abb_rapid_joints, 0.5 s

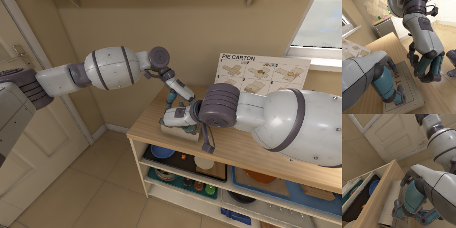R joints 119 28 -87 123 56 -55 0, 612 166 74, 48 6 -87, -7 100 3, 31, tips 23 23 136, 24 94 138, 9 55 93. L joints 117 57 -79 102 117 -71 -40, 680 187 82, -16 -3 -99, -12 99 -1, 32, tips 23 -22 137, 24 -94 137, 8 -55 93. Torso joints 290. Base. Head 25 38. Camera 253 36 451, 71 33 -62, 42 -91 0
T_ROB_R: MoveAbsJ [119.3,28.0,-86.5,123.2,56.4,-54.9,-0.1], vmax, fine, tool0;
T_ROB_R: g_MoveTo 31.2;
T_ROB_R: Set_thumb [23.3,22.5,135.8];
T_ROB_R: Set_index [23.9,93.6,137.6];
T_ROB_R: Set_middle [9.0,54.7,92.6];
T_ROB_L: MoveAbsJ [117.3,57.2,-79.1,102.3,117.4,-70.8,-39.7], vmax, fine, tool0;
T_ROB_L: g_MoveTo 31.7;
T_ROB_L: Set_thumb [23.3,-22.1,136.7];
T_ROB_L: Set_index [24.0,-93.9,137.0];
T_ROB_L: Set_middle [8.3,-54.5,93.1];
Set_torso [290.2];
Set_base [0.0,0.0,0.0];
Set_head [25.0,38.5];

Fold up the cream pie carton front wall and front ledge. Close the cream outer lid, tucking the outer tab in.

T_ROB_R: MoveAbsJ [120.7,34.5,-80.3,127.9,54.7,-66.5,23.4], vmax, fine, tool0;
T_ROB_R: g_MoveTo 47.0;
T_ROB_R: Set_thumb [22.4,9.5,152.8];
T_ROB_R: Set_index [21.7,106.2,154.1];
T_ROB_R: Set_middle [9.0,54.6,92.4];
T_ROB_L: MoveAbsJ [122.0,68.1,-78.6,109.0,109.9,-65.7,-20.0], vmax, fine, tool0;
T_ROB_L: g_MoveTo 45.1;
T_ROB_L: Set_thumb [22.7,-11.3,152.7];
T_ROB_L: Set_index [21.5,-104.5,154.5];
T_ROB_L: Set_middle [8.4,-54.3,93.2];
Set_base [0.0,0.1,0.0];
Set_head [24.8,38.5];
